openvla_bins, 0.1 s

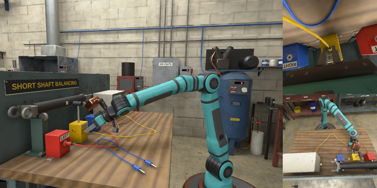R -274 187 868, -79 58 22, -19 10 -98, 16. Base. Camera 351, 2 -99 -11

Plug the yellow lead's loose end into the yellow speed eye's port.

128 128 128 128 128 128 76 128 128 128
